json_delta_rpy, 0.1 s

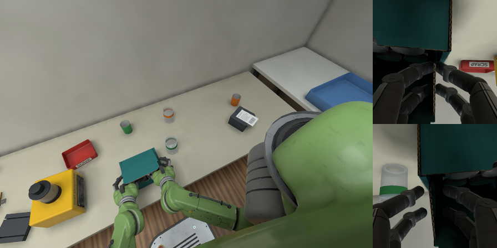R 428 -63 109, 83 -2 -56, 6 100 4, 26, tips 19 -22 146, 18 20 147, -18 19 147, -18 -20 146. L 432 95 110, 83 -2 -56, 0 100 -5, 0, tips 19 6 146, 18 -7 146, -18 -7 146, -18 7 146. Base. Camera 94 -35 854, 52 -29 -81, -48 -88 0

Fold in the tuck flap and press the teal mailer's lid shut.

{"right": {"grip": 0.19}}
